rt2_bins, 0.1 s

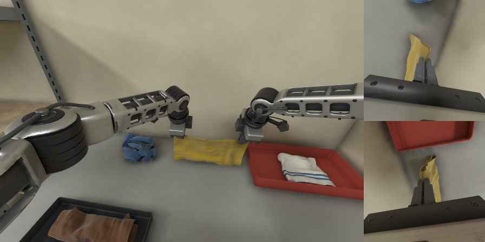R 566 -279 143, 36 -3 -93, -91 20 -36, 2. L 623 -55 143, 39 -10 -91, 88 -23 41, 2. Base. Head -6 32. Camera 129 -9 513, 85 -8 -52, -10 -100 0

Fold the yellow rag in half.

0 125 129 125 128 128 128 249 125 129 124 128 126 128 247 128 128 128 128 128
